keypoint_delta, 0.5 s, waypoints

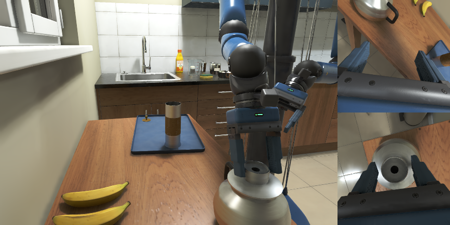R 181 240 375, 6 91 -40, -99 -1 -17, 68. L 312 216 610, -67 59 -45, -69 -27 67, 94. Camera 387, 0 31 95, 100 0 0

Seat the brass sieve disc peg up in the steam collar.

R481465549478500494512501506 L500500500
